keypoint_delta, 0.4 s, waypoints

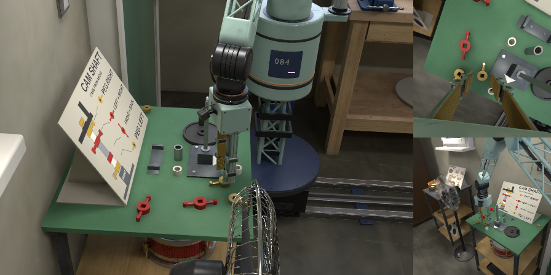R 81 922 1121, 0 100 0, -26 0 96, 54. Camera 979, 2 59 81, 100 -3 0

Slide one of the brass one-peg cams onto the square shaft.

R501523500
